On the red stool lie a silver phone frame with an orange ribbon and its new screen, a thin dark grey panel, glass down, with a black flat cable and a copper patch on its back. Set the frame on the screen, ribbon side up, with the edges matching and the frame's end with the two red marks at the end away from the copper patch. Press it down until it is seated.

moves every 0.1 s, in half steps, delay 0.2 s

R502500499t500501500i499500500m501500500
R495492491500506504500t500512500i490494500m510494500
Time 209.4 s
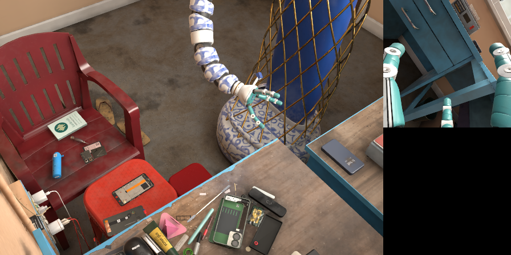C550 R585783522581507442449459424142t500418647i571541647m429541647e513741616

R481484484498514511500
R467470474496528518500i493496500m507496500
R453462466498540524500t500501501i498499501m502499501e487464552
R448458464503548526500t500499500i498499500m502499500e495460555
R446462462512552527500
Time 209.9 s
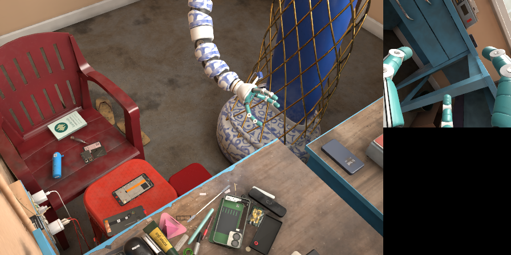C550 R580779517572513431443453432125t500430647i561535647m439535647e512737620

R447468460520552525500t500502499i499499499m501499499
R447474460530550523500t500503500i498499500m502499500
R445482461535546521500t500501499i500500499m500500499
R450484463537538518500t500502500i497498500m503498500
R453484464533528515500t500500499i501501500m499501500e484414438
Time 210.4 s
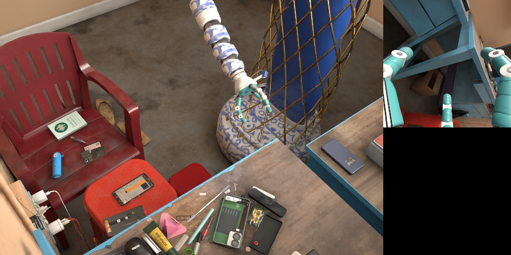C550 R567774508539535415431450448120t500431647i558534647m442534647e512726624

R455484463530520512500t500500501e485426437
R456484463528516511500t500499500i502501500m498501500e495448446
R458478460526512512500e500460453
R446466452526508512500e497466450
R431456446528506511500e490464444
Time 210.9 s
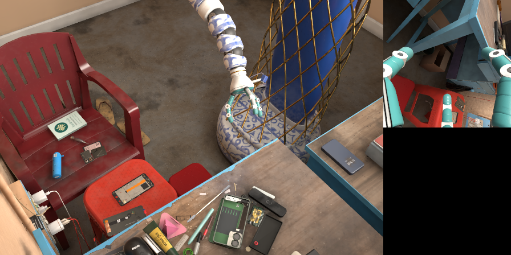C550 R556771501522556420427455448121t500431647i559534647m441534647e510712612

R425444440522504509500e488474445
R425440442518502508500e490488450
R424438445514502508500e495506453
R420434446511500507500e491502452
R419430447509500507500
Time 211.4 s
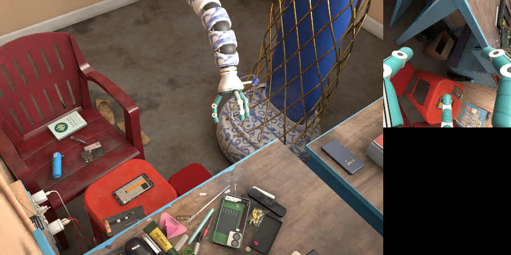C550 R540760489515570430429459444122t500431647i559534647m440534647e508708601

R413424444509500507500
R410424446507502508500
R408420447505502507500
R407420451504502505500
R407416451502502506500e463444445
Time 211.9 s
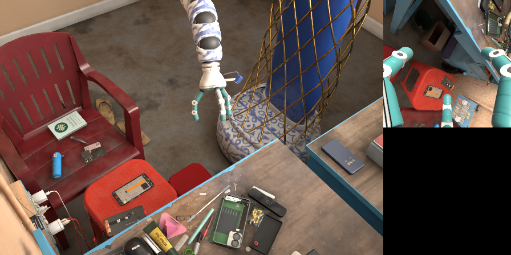C550 R521745478512574434430459441122t500431647i559534647m440534647e503702589

R407418455504502505500
R407416455502502506500
R408414459502502506500
R407414462
R405414462501504504500
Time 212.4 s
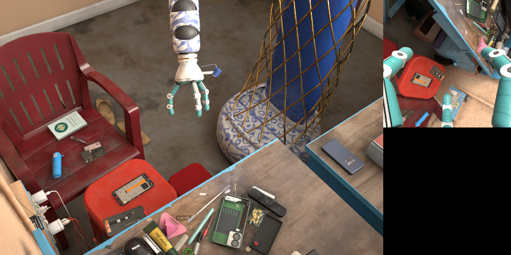C550 R503729469510576436431458441122t500431647i559534647m440534647e497693580

R406414464503504503500
R405414467503504503500
R405412467503504503500
R408414470505504502500e485420437
R413422472504504500500e490420438
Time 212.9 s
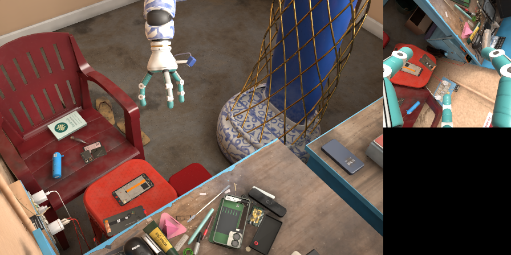C550 R480709461507577437431459441122t500431647i559534647m440534647e489678566

R423426475506504500500e495420436
R432438483508502499500e492432437
R440442482508502499500e491436435
R445448484510502498500
R451454488512500498500
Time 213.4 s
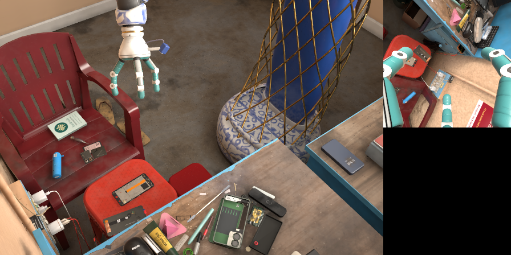C550 R463695456507580441429462440122t500431647i559534647m440534647e486662552

R460458489514500497500
R468466493518498498500
R475470494520498497500
R480472497520496497500
R490482502520496497500
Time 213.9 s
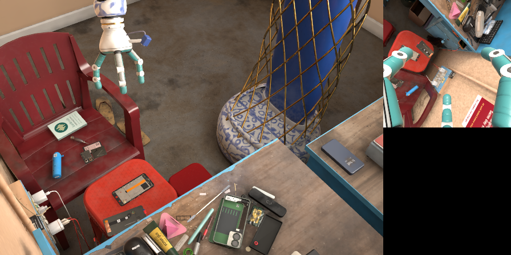C550 R453687453510586450429471436122t500431647i559534647m440534647e486646538

R497486503515496499500
hold
hold
hold
hold
